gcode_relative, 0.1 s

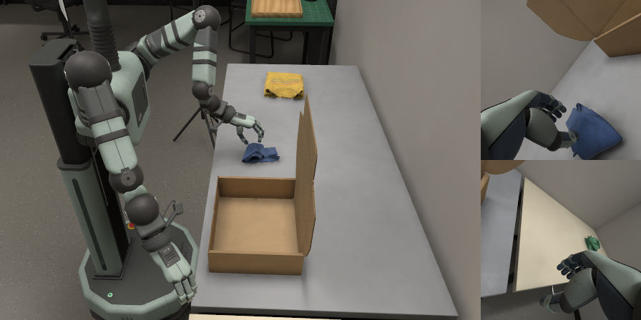R 336 -583 920, 0 1 -100, 69 -72 -1, 50, tips 13 8 104, 17 70 105, 3 71 105, -11 71 102. L 485 61 854, 33 -2 -94, -94 6 -33, 35, tips 13 -15 104, 18 -63 105, 3 -63 105, -11 -63 102. Base. Camera 488 -1108 1702, -3 78 -63, 100 4 0

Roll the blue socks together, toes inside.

T2 G91 G1 X-2.0 Y-1.1 Z-2.3 A0.0 B0.0 C-1.0 S38.6
T2 M100 (thumb) -0.1 1.7 0.0
T2 M100 (middle) 0.0 -1.8 0.0
